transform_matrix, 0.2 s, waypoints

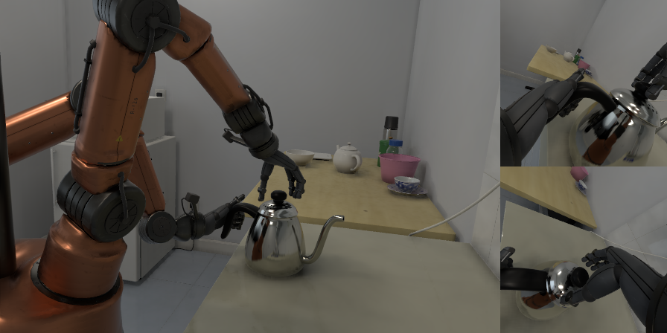R 298 -442 167, 3 1 -100, 67 -74 1, 71, tips 13 -3 105, 18 81 105, 3 81 105, -11 81 102. L 316 -378 86, 8 -99 -13, -100 -7 -7, 0, tips 55 -80 67, 19 -43 66, 4 -43 64, -10 -43 63. Camera -574 -560 419, 96 20 -21, 22 -97 5
right matrix: 0.741 0.670 0.032 0.298 0.670 -0.742 0.015 -0.442 0.034 0.010 -0.999 0.167; gripper: 0.071; thumb: 0.013 -0.003 0.105; index: 0.018 0.081 0.105; middle: 0.003 0.081 0.105; ring: -0.011 0.081 0.102
left matrix: -0.063 -0.995 0.075 0.316 -0.138 -0.066 -0.988 -0.378 0.988 -0.072 -0.134 0.086; gripper: 0.000; thumb: 0.055 -0.080 0.067; index: 0.019 -0.043 0.066; middle: 0.004 -0.043 0.064; ring: -0.010 -0.043 0.063

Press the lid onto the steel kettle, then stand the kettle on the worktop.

right matrix: 0.741 0.671 0.032 0.295 0.671 -0.741 0.015 -0.446 0.034 0.011 -0.999 0.190
left matrix: -0.062 -0.995 0.074 0.317 -0.139 -0.065 -0.988 -0.377 0.988 -0.072 -0.135 0.087; index: 0.019 -0.043 0.065; middle: 0.004 -0.043 0.063
